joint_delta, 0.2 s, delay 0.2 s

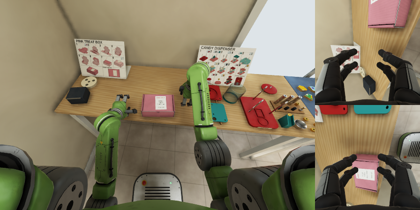R joints -5 -17 85 52 48 -134 -125, 545 -164 1042, 25 0 -97, -97 2 -25, 49, tips 18 -33 147, 18 32 147, -18 32 147, -18 -33 147. L joints -2 -33 35 122 23 -82 24, 510 187 1042, 82 -1 -57, -57 1 -82, 49, tips 18 33 147, 18 -33 147, -18 -33 147, -18 33 147. Torso joints 766. Base. Head 0 55. Camera 105 0 1602, 57 0 -82, 0 -100 0

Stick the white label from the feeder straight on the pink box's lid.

R514497504505507492491499t500500500i500500500m500500500r500500500 L497501500500497499503501t500500500i500500500m500500500r500500500 B500500500
